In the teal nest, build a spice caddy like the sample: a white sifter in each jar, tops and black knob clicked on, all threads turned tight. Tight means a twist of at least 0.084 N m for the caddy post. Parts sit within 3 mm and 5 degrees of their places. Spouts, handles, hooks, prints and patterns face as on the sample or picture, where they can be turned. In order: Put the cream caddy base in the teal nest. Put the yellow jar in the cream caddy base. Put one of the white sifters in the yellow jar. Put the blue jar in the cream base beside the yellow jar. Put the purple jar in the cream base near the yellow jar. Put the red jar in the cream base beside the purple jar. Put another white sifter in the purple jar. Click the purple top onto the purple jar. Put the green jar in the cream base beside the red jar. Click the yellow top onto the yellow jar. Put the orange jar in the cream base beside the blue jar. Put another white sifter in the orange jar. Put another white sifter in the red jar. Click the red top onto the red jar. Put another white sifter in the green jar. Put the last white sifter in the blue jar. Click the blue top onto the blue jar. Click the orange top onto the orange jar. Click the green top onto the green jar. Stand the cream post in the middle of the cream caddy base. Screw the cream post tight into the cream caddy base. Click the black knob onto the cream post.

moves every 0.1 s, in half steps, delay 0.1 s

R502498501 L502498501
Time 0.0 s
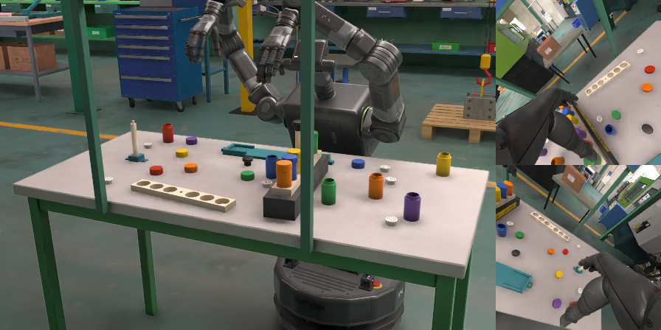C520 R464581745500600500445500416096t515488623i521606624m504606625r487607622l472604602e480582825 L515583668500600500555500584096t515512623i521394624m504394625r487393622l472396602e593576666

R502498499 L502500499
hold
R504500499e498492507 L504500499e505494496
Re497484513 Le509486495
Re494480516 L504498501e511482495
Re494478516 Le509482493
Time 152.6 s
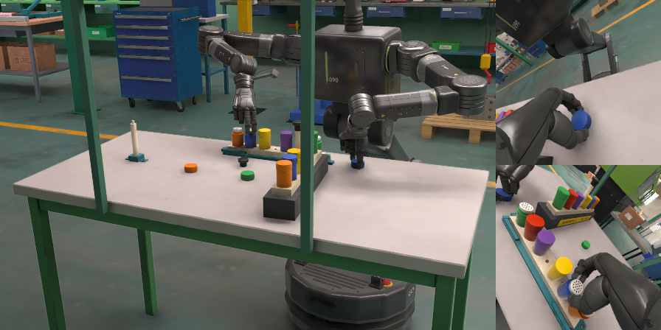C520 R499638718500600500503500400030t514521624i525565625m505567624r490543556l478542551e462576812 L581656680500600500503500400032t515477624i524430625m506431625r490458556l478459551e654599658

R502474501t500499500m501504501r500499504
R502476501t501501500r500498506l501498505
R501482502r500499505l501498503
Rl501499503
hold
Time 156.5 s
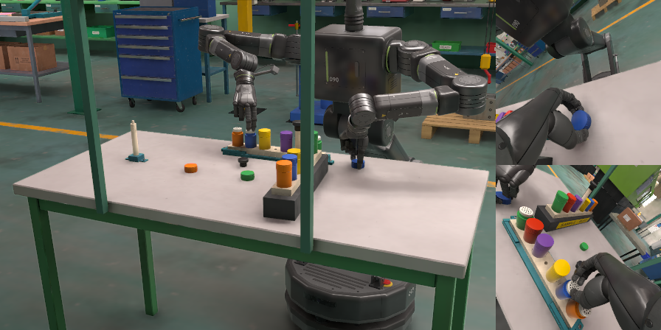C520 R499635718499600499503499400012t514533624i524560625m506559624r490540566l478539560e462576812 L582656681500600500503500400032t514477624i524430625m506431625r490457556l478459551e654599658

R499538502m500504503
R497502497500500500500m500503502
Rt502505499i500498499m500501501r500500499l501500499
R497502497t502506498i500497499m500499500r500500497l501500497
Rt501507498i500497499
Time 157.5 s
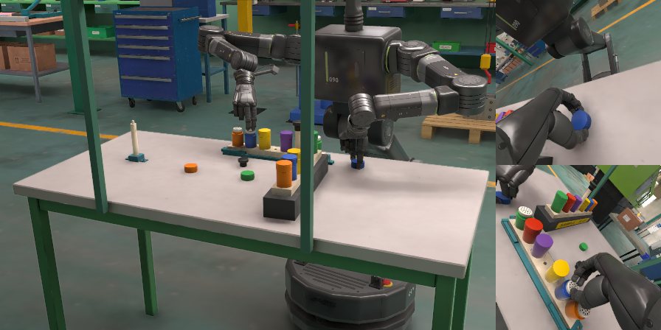C520 R499635718499600499503499400009t515534624i524559625m506557624r490540561l479539556e462576812 L581656681500600500503500400032t514477624i524430625m506431625r490457556l478459551e654599658

R500492500t500481501i500519501m500521501r500501504l500500503 L493478504t504477494i498513496m500510497
Rt500479501i500520501m500521501r500500504 L486464508t503478494
R501494502500500500500i500513500l500500502 L475450515t502479495i498512497m500509497
R501496502m500505500l500500501 L464438521t501480495
R500494500r500500501 L451432524i499511497m500508497
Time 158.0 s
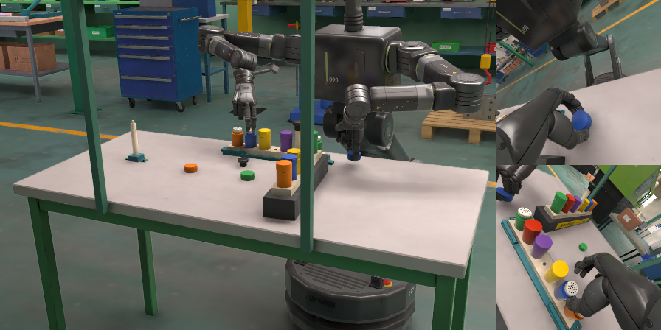C520 R499634717499600499503499400051t515514624i524580626m506581625r490540565l479539559e462575812 L578649682500600500503500400032t516478624i523430625m506431625r490457556l478459551e651597657

R498490499501500498500t500499500 L440430530e437470489
R493484496501498498500 L431434534t501481495e425470492
R487480489 L424442540e418472496
R476478480500496500500 L418454542e411480500
R463482471500494500500 L414466543e406484506
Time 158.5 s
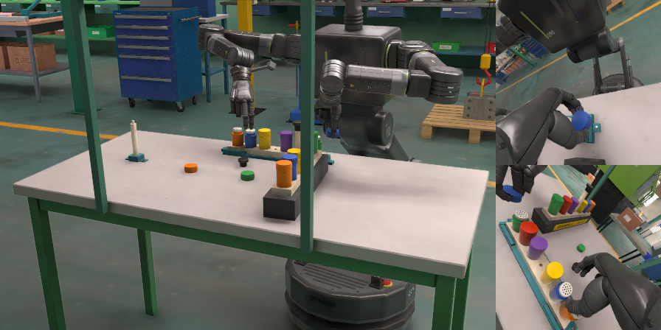C520 R496631716500600500504500400055t515512624i524582626m506582625r490540566l478539559e463574812 L560632690501600500503500400033t515478624i523430625m507431625r490457556l478459551e634591655

R449488460500490500500 L411478544e404488513
R438494451500490500500 L409486545e404490521
R430506445500488500500 L405492548e402494528
R425516442500488500500 L405496548e403496534
R423526441500488500500 L407500545e405496539
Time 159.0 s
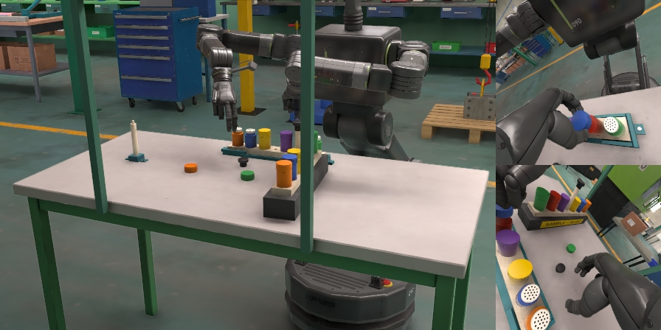C520 R483630705501600500512500401055t515512624i524582626m506582625r490540566l478539559e462573805 L539627700501600500503500400033t515478624i523430625m507431625r490457556l478459551e609587659

R422528439499488502500 L405500546e405496548
R425532440499488502500 L407500545e409496555
R428536444499488502500 L411502546e413498560
R436540450498490501500 L418508542e422500562
R444542456499492502500 L429512537
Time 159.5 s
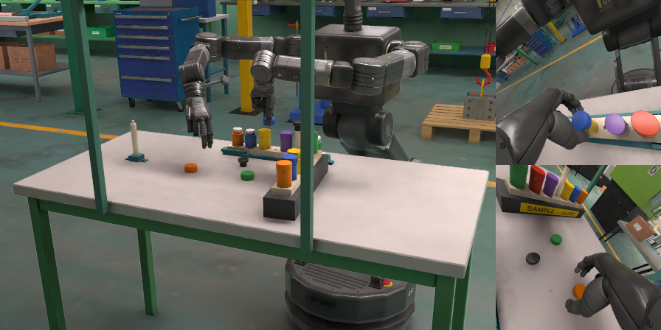C520 R462639688501600500524500403055t515512624i524582626m506582625r490540566l478539559e462579789 L512628713501600500503500400033t515478624i523430625m507431625r490457556l478459551e585586671

R455538465499492502500 L444514528
R468532474 L458514522
R481524485500496500500 L473512514
R491516490 L486508508
R496508495 L495504504
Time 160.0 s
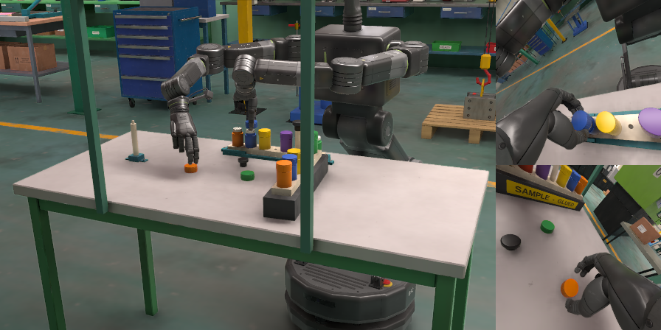C520 R452648681501600500529500404055t515512624i524582626m506582625r490540566l478539559e465588777 L499632718501600500503500400033t515478624i523430625m507431625r490457556l478459551e572588683

hold
L502498501
hold
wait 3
R504496501 L506498500
hold
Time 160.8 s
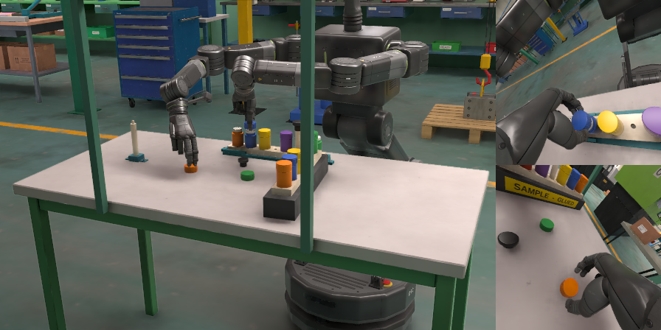C520 R452649680501600500529500404055t515512624i524582626m506582625r490540566l478539559e465589775 L498633719500600500503500400033t515478624i523430625m507431625r490457556l478459551e571588685

hold
R502496501
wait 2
R502508501t500503500i500497500m500497500 Lt502477494i499512497m499510497
R504518501t500505500i500495500m500495500 L504500501t503466489i498518495m499515495
R504526501t500505500i500495500m500495500 L502502499t504464487i498519494m499516494
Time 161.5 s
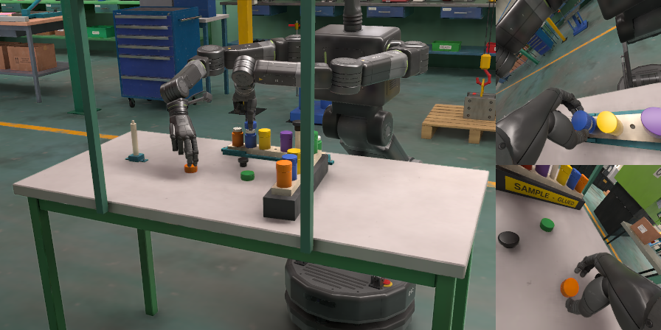C520 R452650681501600500529500404052t515513624i524580626m506580625r490540566l478539559e465589776 L499633719500600500503500400032t515478624i524431625m506431625r490457556l478459551e571588684

R504526499t500504500i500495500m500495500 L502504499t504463487i497520494m499517494
R502520499t500504500i500494500m500495500 L502506499
Rt500504500i500494500m500495500 L504508501
R504502501501500502500t500504500i500494500m500495500 L504510501
R504498501t500504500i500494500m500495500 L504514501
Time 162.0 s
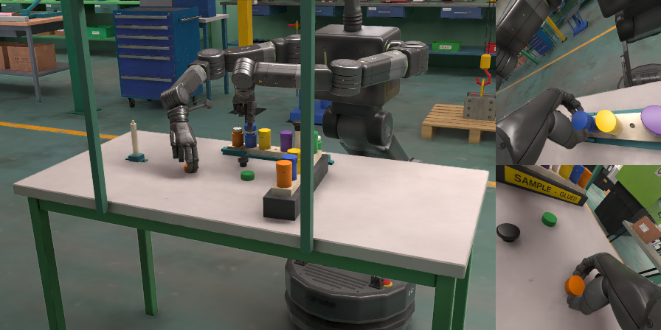C520 R452655680501600500529500404037t515520624i524571626m506572625r490540566l478539559e465592775 L499635719500600500503500400031t515477625i523431625m505432625r490457556l478459551e571589684

Rt500499500i500499500m500495500 L504516499
Rt500501500i499498500m500499500 L502516499
Rt501516497i499492498m500495498r500500499l501500499 L502514499
Rt502530491i498485495m500489495r500500497l501500497 L502516501
Rt504538486i498480493m500484493 L504520501
